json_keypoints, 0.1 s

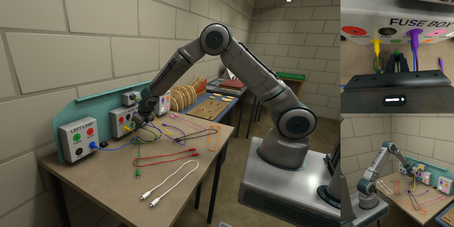R 708 25 70, 48 -24 -84, -5 -97 25, 12. Base. Camera 173 723 492, 42 -83 -37, -88 -46 4
{"arm": {"points": [650.2, 53.9, 170.8, 708.4, 40.2, 65.6, 706.7, 9.6, 73.4]}, "base": [0.0, 0.0, 0.000]}

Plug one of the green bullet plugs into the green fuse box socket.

{"arm": {"points": [651.5, 53.8, 170.8, 709.2, 34.5, 66.9, 708.1, 15.1, 71.9]}, "base": [0.1, 0.0, 0.000]}
